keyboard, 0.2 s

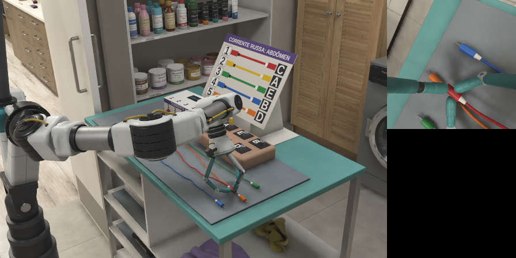R 98 822 1166, 23 91 -35, -51 42 75, 12, tips 0 -12 165, 10 5 167, -13 6 166. Base. Camera 832, -2 44 90, 100 4 0

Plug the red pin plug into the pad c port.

> r2 x12
